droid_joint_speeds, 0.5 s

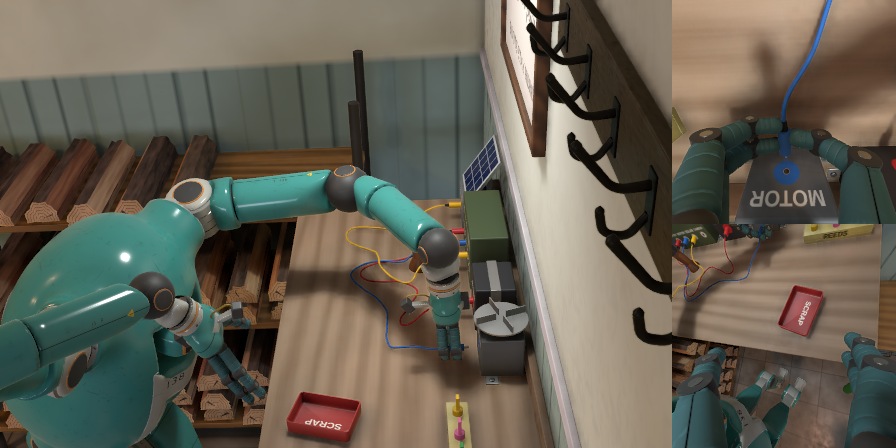R joints 10 126 45 138 121 -47 136, 361 -122 173, 36 46 -81, 47 -84 -26, 126, tips 0 -75 146, 12 74 147, -12 74 147. L joints 112 47 -76 66 92 -89 -34, 643 150 29, 9 2 -100, -22 98 0, 5, tips 0 13 129, 12 -9 130, -12 -10 131. Torso joints 411. Base. Camera 975 -1133 1141, -33 78 -52, 93 35 -8

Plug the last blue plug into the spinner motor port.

[0.00, 0.00, 0.00, 0.00, 0.00, 0.00, 0.00, 0.00, 0.000, 0.000, 0.000, 0.000, 0.000, 0.000, 0.000, 0.000, 0.000, 0.00, -0.02, 0.01, -0.07, 0.01, 0.00, -0.06, 1.00, 0.000, 0.000, 0.000, 0.000, 0.000, 0.000, 0.000, 0.000, 0.000, 0.000, 0.000, 0.000, 0.000]
